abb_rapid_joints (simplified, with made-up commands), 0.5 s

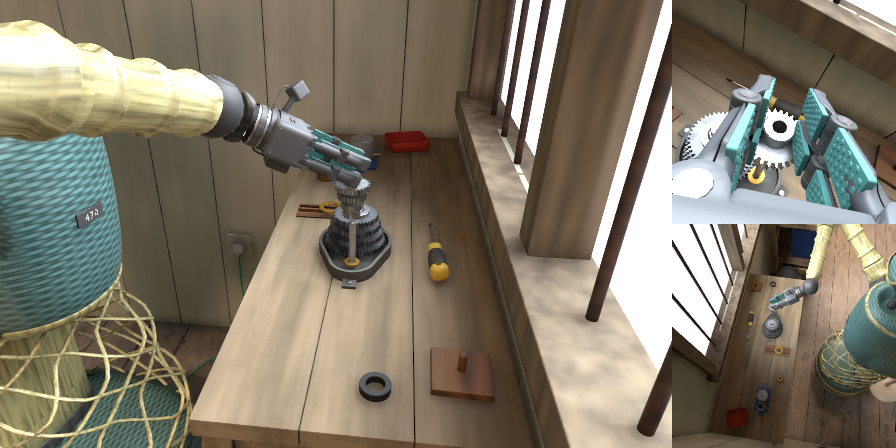R joints 123 30 71 133 43 58 96, 639 112 199, 75 46 -47, 53 -85 0, 28. Torso joints 462. Camera 856 -630 521, -27 83 -49, 95 31 0
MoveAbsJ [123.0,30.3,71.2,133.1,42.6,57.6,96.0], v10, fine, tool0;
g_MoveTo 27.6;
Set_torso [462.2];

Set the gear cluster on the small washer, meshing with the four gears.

MoveAbsJ [121.9,30.4,70.8,133.5,40.0,57.7,96.6], v20, fine, tool0;
g_MoveTo 17.3;
